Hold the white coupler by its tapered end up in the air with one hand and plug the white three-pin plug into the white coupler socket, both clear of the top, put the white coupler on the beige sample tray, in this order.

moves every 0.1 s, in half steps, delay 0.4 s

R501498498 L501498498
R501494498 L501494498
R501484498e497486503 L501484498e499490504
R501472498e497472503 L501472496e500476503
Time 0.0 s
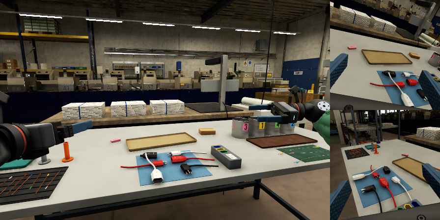C511 R587534414402507520519482597110e677616318 L436531359523507597597486479110e369553195

R503460497e499462502 L501460496e500464503
R503452497e499456507 L503452497e496458507
R501444498e501452511 L501444498e495454509
R501450498e501454508 L501450498e496456507
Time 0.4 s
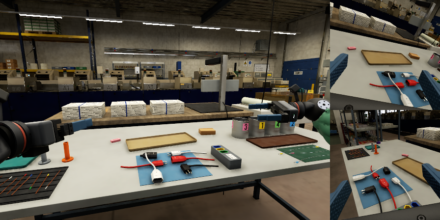C511 R587532414402507520519482597110e677614318 L436529360523507597597486479110e369552196

R501456498e499458504 L501454498e498460506
R501458498e497460503 L501458498e501464506
R501456498e497458503 L500454497e501462506
R503456497e497458503 L501454496e501462506
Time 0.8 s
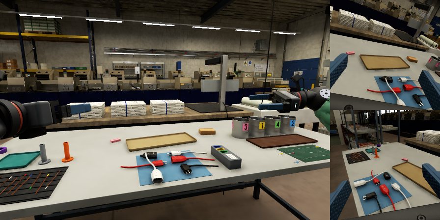C511 R587523414402507520519482597110e677605319 L436520359523507597597486479110e369542196

R503458497e499460504 L503456497e501462506
R501456498e499458504 L501456498e499462507
R501458498e497458503 L501458498e501464506
R501456498e497458503 L503458497e501462506
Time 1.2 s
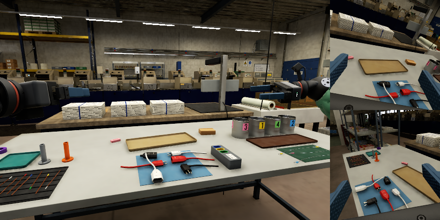C511 R587514414402507520519482597110e678596319 L436511360523507597597486479110e369533196

R501454498e499456504 L501454496e501460506
R503458497e497458503 L501456496e501462506
R503462497e497460500 L501460498e501464506
R501470498e495464496 L501470498e503472505
